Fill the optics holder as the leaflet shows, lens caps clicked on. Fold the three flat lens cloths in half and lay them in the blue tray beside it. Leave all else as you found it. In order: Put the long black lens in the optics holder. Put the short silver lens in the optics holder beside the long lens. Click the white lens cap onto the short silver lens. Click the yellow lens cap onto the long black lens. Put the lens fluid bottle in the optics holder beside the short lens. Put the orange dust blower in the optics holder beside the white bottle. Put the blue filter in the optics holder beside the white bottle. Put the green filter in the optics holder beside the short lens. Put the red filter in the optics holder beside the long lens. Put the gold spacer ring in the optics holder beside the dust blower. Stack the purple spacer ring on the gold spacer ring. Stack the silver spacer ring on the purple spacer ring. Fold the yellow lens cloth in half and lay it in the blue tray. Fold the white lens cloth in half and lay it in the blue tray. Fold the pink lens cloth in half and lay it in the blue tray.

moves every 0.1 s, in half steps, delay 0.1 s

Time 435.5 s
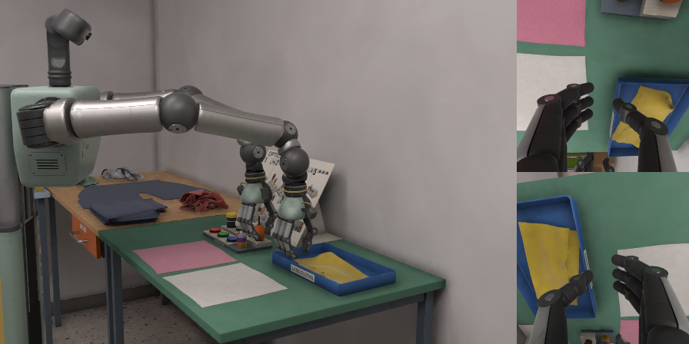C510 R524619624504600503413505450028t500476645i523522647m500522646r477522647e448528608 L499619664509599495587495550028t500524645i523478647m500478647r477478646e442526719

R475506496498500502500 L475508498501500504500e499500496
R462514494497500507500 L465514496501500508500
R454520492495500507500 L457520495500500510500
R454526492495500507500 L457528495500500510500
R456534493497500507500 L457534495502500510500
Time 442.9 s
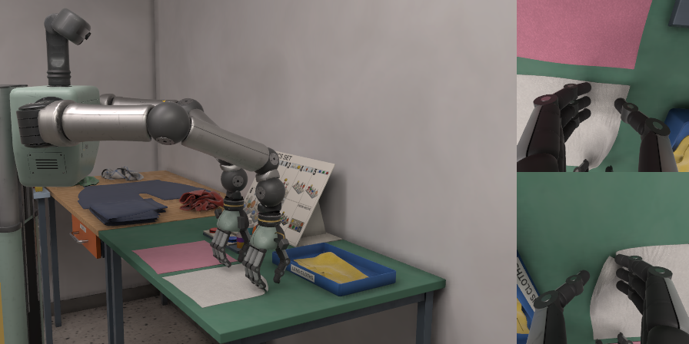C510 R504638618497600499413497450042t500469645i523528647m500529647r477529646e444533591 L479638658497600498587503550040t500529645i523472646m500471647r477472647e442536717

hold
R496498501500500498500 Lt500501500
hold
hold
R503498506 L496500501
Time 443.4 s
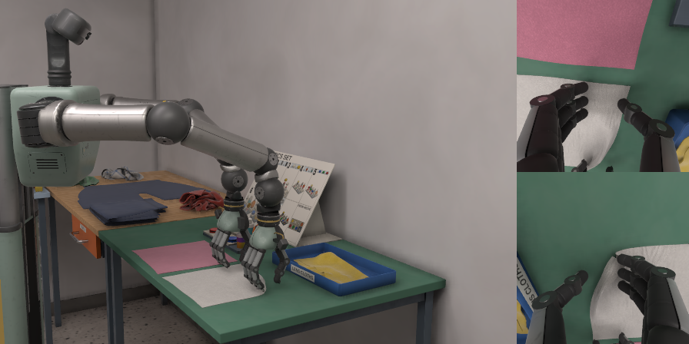C510 R504638618498600498413497450044t500468645i523530647m500530647r477530646e444532590 L479638658497600498587503550044t500532645i523470646m500470647r477470647e442537716

R510498508 L496502499
R514498512 L495504497
R521498515 L495506497
R525498518 L496508499
R525496518500500500500 L498508500
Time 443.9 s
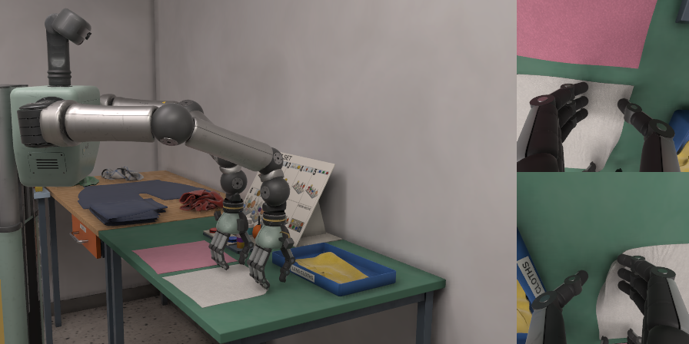C510 R509638621497600499413497450044t500468645i523530647m500530647r477530646e446534598 L479640657497600498587503550044t500532645i523470646m500470647r477470647e442538715

R525496514 L498506502
R522496508 L496504503
R516496501 L496502503
R513494496
R510492490
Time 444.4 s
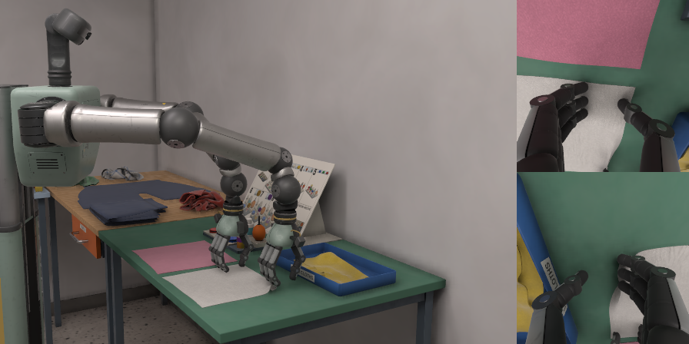C510 R515637622497600499413497450044t500468645i523530647m500530647r477530646e448537607 L479641657497600498587503550044t500532645i523470646m500470647r477470647e442539715

R508490488
R504490487
R502492489
R499494494
Lt500500501
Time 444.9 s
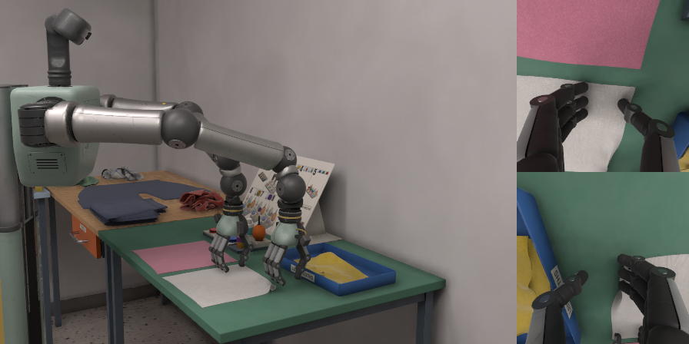C510 R518636619497600499413497450044t500468645i523530647m500530647r477530646e448537609 L479641657497600498587503550044t500532645i523470646m500470647r477470647e442539715

hold
hold
L498500502500500500500
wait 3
R486494502t500504500i500497500m500496500r500497500 L496502501500500498500t500501500
R476490504t500505500i500495500m500495500r500496500 L496504501502500498500
R466488502r500496500
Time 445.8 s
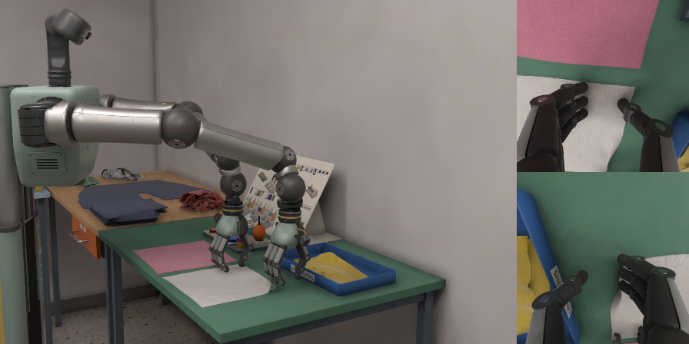C510 R516635620498600499413497450041t500470645i523528647m500528647r477529646e448535605 L479641657499600499587502550043t500531645i523470646m500470647r477470647e442538714

R456492502t500504499i500499500r500499500
R454498502t500510497i500496499m500495499r500495499
R456502502t500501500i500499500m500499500r500499500 Lm500499500
R464508500
R476514500t500496501m500502500 Lt500500499
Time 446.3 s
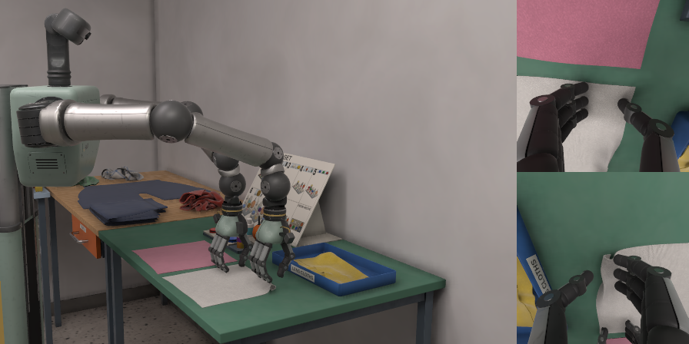C510 R506635619498600498413497450029t500476644i523524646m500524646r477525646e445532591 L479641657499600499587501550044t500532645i523470646m500471646r477470646e442539714

R488520502i500501500 Li500499501
R494522503
R496518501 L498502502m500498501
R498512500
Lt500500501r500499501
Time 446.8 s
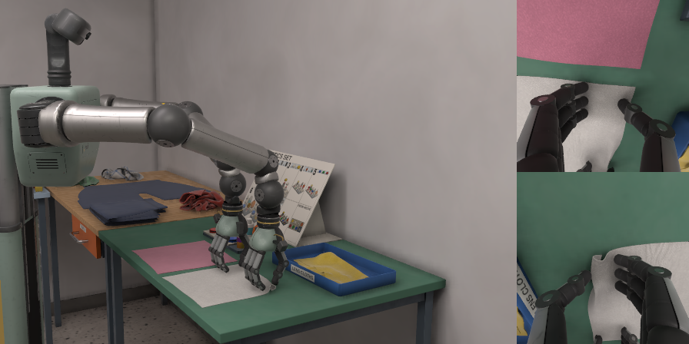C510 R504640619497600499413497450034t500473645i523525646m500525646r477525646e445535591 L479641657498600499587502550044t500532644i523470647m500470646r477470646e442539714

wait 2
Lr500499500
hold
R500498502
hold
Li500499500
hold
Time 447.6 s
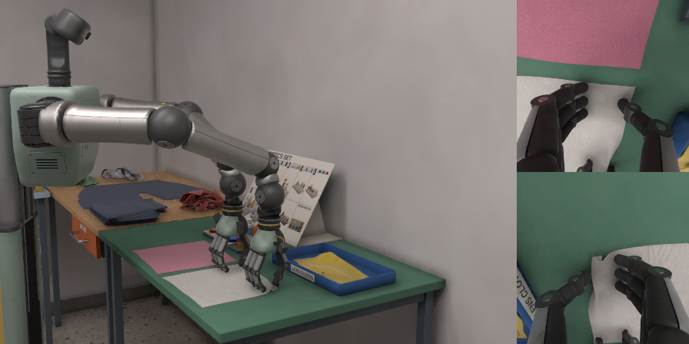C510 R504640619497600499413497450034t500474645i523525646m500525646r477525646e445535592 L479641657498600499587502550044t500532645i523470647m500470647r477470647e442539714

Lm500498500
Rt500501500i500499500m500499500r500499500 Lt500498500i500502500m500501500r500501500
R498500500t500505500i500496500m500495500r500496500 Lt500494500i500505500m500505500r500505500
Lt500491500i500509500m500509500r500509500
R496502501i500496500m500495500r500496500 Lt500488500i500512500m500512500r500512500
Rt500505500i500496500m500495500r500496500 L498504502t500494500i500506500m500505500r500505500
Rt500505500i500495500m500495500r500496500 L498504502t500490497i500507498m500505499r500504499
Rt500505500m500495500r500496500 Lt500483493i500513496m500509497r500508497
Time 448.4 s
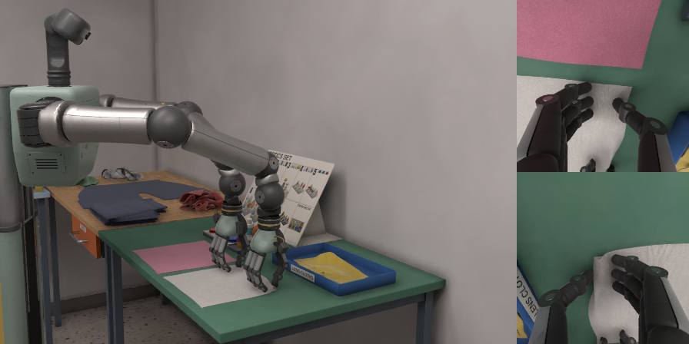C510 R504640619498600499413498450023t500477645i523520646m500518646r477520646e445535591 L478641657498600499587502550026t500523645i523475647m500479647r477479647e442539714

Rt500506500i500495500m500495500r500496501 Lt500478491i500515496m500511496r500511496
Ri500495500m500495500r500496500 L498502502t500484493i500512497m500510497
Rt500506499i500495500m500495500r500496500 Lt500490496i500508498m500507498r500507498
R494504499t500507499i500495500m500495500r500495500 L496498501498500500500i500506499m500506499r500505500
Ri500495500m500495500r500495500 Lt500496500i500503500m500505500r500502501
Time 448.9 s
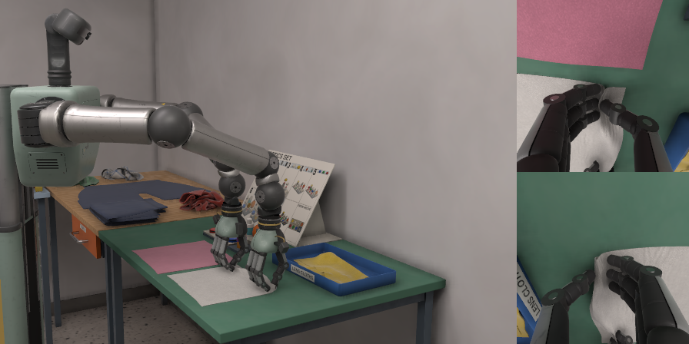C510 R504640620498600499413498450013t500481646i523514647m500511647r477514646e445535591 L478641657498600499587502550000t500504638i523490643m500488644r477491643e442539714

Rt500506500i500494500m500495500r500495500 Lt500499501m500504500r500500501
Rt500506500i500494500m500495500r500495500 Lt500501502i500499501m500503500r500498501
Rt500506500i500499500m500494500r500495500 Lt500503502i500498502m500502500r500498501
Rt500507499i500499499m500493499r500495500 Lt500504503i500497502m500501500r500497502
Rt500503499m500495499r500495500 Lt500504503
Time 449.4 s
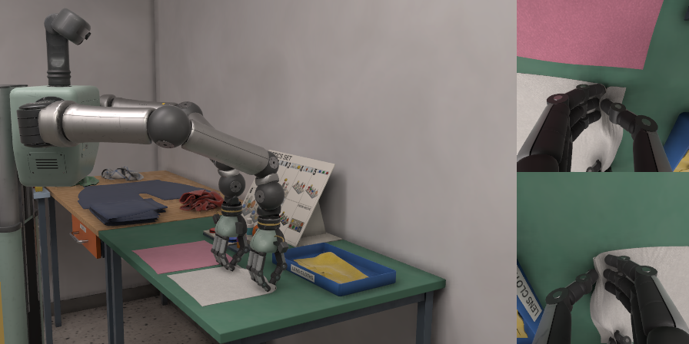C510 R504640619498600499413497451005t500485646i523512648m500508648r477507647e445535592 L478641657498600499587502550000t500506641i523490645m500488645r477491644e442539714

Rm500497498r500495499 Lt500504502i500498501m500500501
Rt500507497i500497499m500494497r500498499
Rt500515494i500493498m500490496r500495498 Lr500499501
Rt500522489i500489496m500486494r500492496 Lt500503502i500498501m500499501
Rt500523488i500490495m500484493r500491495 Lr500499501
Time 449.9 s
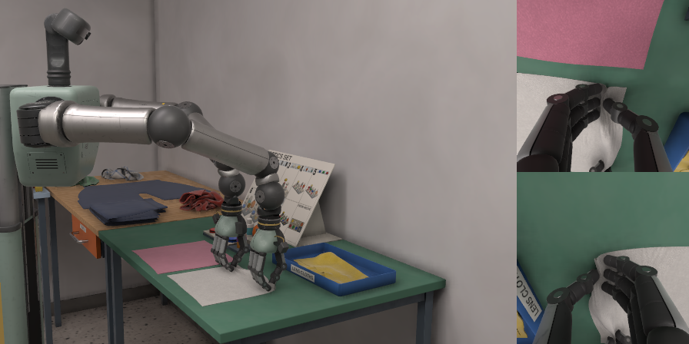C510 R504640619498600499413497450002t500488645i523508646m500508648r477502646e445535592 L478641657498600499587502550003t500509643i523490645m500489646r477489646e442539714

Ri500493497
Rt500519490i500497499
Ri500499500 Li500499501
Lt500497500m500505500
Lt500495499m500511495
Lm500512495
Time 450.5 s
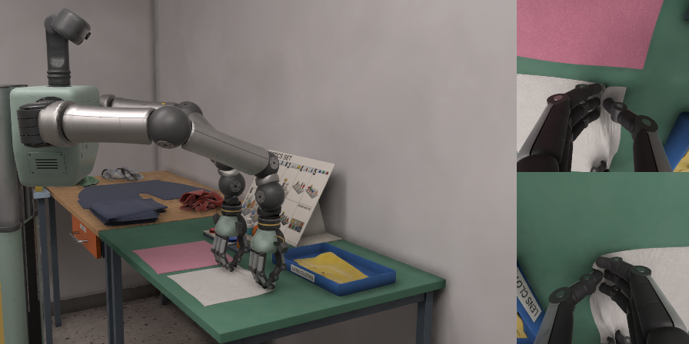C510 R504640619498600499413497450000t500491644i523500642m500508647r477499644e445535592 L478641657498600499587502550001t500509644i523489646m500490646r477489646e442539714

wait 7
Rt500505498i500510504m500494497r500507501
hold
Ri500510503r500508501
Rm500492496r500507502
hold
